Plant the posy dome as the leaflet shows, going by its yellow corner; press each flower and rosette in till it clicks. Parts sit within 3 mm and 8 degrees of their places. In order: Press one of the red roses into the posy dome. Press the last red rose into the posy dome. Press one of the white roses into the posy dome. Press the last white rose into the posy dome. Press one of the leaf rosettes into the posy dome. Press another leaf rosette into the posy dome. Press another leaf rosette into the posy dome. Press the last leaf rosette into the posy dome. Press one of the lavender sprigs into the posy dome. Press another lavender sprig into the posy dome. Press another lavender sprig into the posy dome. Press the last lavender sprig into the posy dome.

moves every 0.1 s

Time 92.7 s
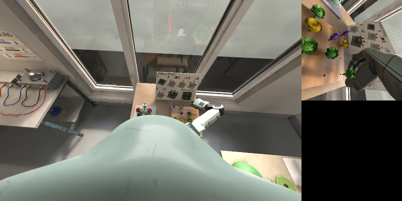C560 R608719360527592529426500567033t519528648i531579650m508580649r487549573e549644281

R500483500r500501497
R499486500t504533490i497483495m499485495r500501497
R500492500t504534489i497482495m499484494r500501497
Rr500501497
Rt504531491i498483495m499486495
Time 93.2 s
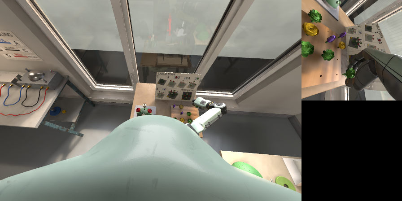C560 R608714359527592529426500567032t519528648i531579650m508580650r486550568e548645280

Rt503524494i499487496m500489496r500501498
R499498500
R497493500500501501500i498487496r500501499
R494487499500502502500
R485484497500504505500
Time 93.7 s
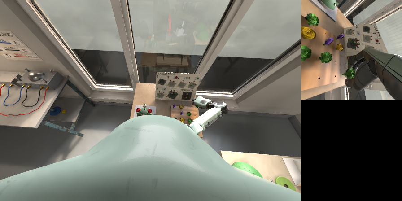C560 R606710359525593529427499569033t519527649i531579650m508580650r486552567e546646280

R474485495500507508500t504526493i498487496
R464489494500509511500t504530491i498485495m499487495
R457493492500510513500t505533490i497483495m499485494
R453497491500510514500t505534489i497482494
R452500491500510514500
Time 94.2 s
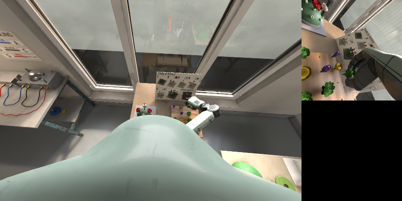C560 R584705355509596525443484580032t519528648i531579650m508580650r486552567e531655271

R452502491501509515500
R452503491501507516500
R453504490501505516500
R453505490502504516500
R453506490502502517500
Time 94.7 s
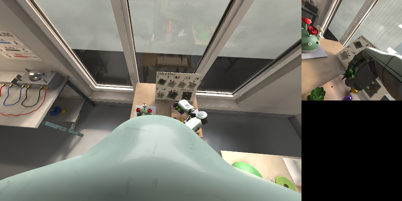C560 R556707350484595528460468586032t519528648i531579650m508580650r486552567e514662260

R453506490502500517500
R454507490502499517500
R455507490501498517500
R456507490501497517500
R457506490501496517500
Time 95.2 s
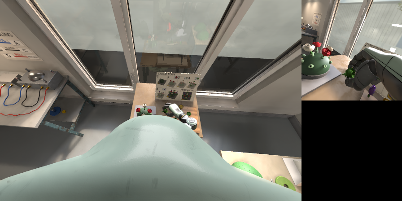C560 R529710344454584529470454584032t519528648i531579650m508580650r486552567e503663253

R461507491501495516500
R466508492500495513500
R475507495500497508500
R482507498500499504500
R491504499
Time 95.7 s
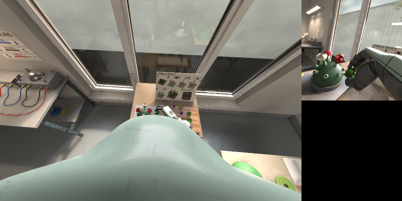C560 R513714341439575526473449582032t519528648i531579650m508580650r486552567e499664250

hold
hold
hold
hold
R499501501
R497501502
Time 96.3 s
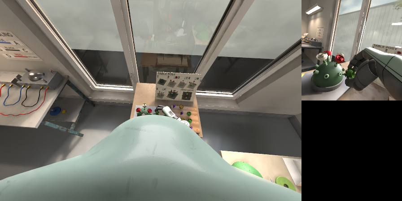C560 R513714341439575526473449582032t519528648i531579650m508580650r486552567e499664250

R495502502499499500500
R495502501
R496502500
R496503500
R495503500
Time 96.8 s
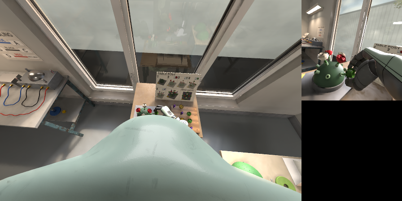C560 R511715342439575525472450582032t519528648i531579650m508580650r486552567e499664249

R495503500
R495503501
R495503500
R496503500
R496503500
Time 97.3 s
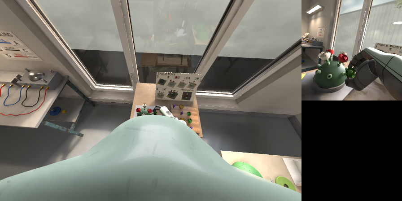C560 R508717342439575525472450582032t519528648i531579650m508580649r486552567e498664249

R500500500
hold
hold
hold
hold
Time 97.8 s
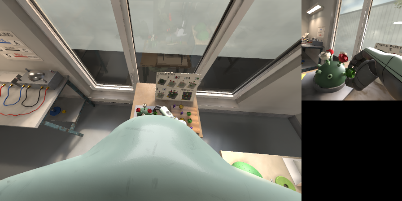C560 R508717342439575525472450582032t520528648i531579650m508580649r486552567e498664249

hold
R500500501501500500500t503524493i498487496m500489496
Rt501507499i499496499m500497499
Rt500499500i500501500m500501500
hold
Ri500501500m500501500
R501500500t500500499i500501500m500501500
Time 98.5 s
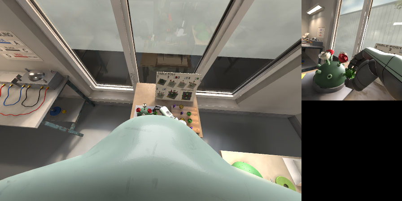C560 R508717342439575526472449582037t520525649i532581650m508581650r486552567e498664249

R506496499t500498500i500503500m500503500
R512492499t499495500i499509500m500507500r500498504
R517488498500500499500t499492500i499512499m500510500r500498506
R520485496500499496500t500495500i499508500r500499506
R524484494499498491500t500499500r500499507
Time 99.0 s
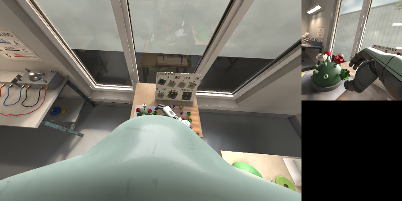C560 R516711341441576526471450581054t519519648i531592650m508591650r486550572e499664250

R527484492499498487500r500499506
R528488491499498484500r500499505
R528493491499497483500r500499503
R527496491499497482500
R526499492499497482500r500500501
